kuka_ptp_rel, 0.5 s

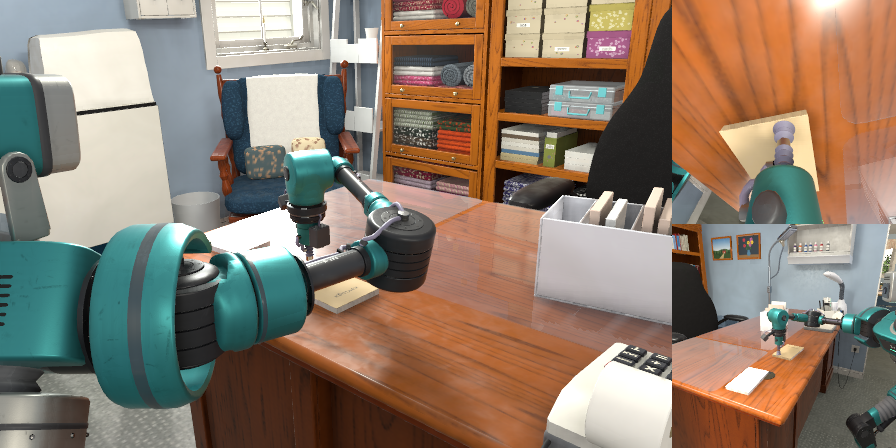R joints 123 57 -74 82 -95 101 -21, 520 -289 12, 0 0 -100, 71 -71 0, 0. Torso joints 207. Camera -430 -375 427, 94 4 -33, 3 -100 -4

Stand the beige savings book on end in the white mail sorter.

PTP_REL {A1 3.45, A2 -0.89, A3 1.37, A4 -1.30, A5 0.82, A6 4.41, A7 -0.22}
